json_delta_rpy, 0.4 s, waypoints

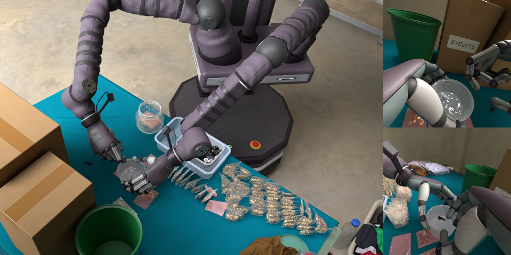R 435 -525 126, 8 51 -86, 98 12 16, 11, tips 16 22 121, 16 62 123, 7 35 77, -9 33 67, -23 32 60. L 480 -502 91, -39 -66 -64, -87 50 0, 83, tips 15 7 140, 21 -92 141, 4 -90 141, -12 -87 136, -28 -90 120. Camera 1230 -525 1210, -63 17 -76, 16 98 9

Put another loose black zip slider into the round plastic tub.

{"right": {"position": {"x": -78.8, "y": -42.3, "z": -55.4}, "rotation": {"roll": 4.1, "pitch": 7.8, "yaw": 10.1}, "thumb": {"thumb_x": -0.1, "thumb_y": -0.1, "thumb_z": 0.0}, "index": {"index_x": 0.0, "index_y": 0.3, "index_z": -0.1}, "middle": {"middle_x": 0.0, "middle_y": 0.2, "middle_z": 2.9}, "ring": {"ring_x": 0.0, "ring_y": -1.0, "ring_z": 2.7}, "little": {"little_x": 0.8, "little_y": -1.1, "little_z": 3.1}}, "left": {"position": {"x": 0.1, "y": -0.1, "z": 0.1}, "grip": 0.60, "thumb": {"thumb_x": 1.9, "thumb_y": -10.0, "thumb_z": 1.0}, "index": {"index_x": 0.4, "index_y": 6.8, "index_z": 0.0}, "middle": {"middle_x": -1.0, "middle_y": 3.0, "middle_z": -1.0}, "ring": {"ring_x": -0.1, "ring_y": -0.5, "ring_z": 0.0}, "little": {"little_x": 0.0, "little_y": 0.2, "little_z": 0.0}}}
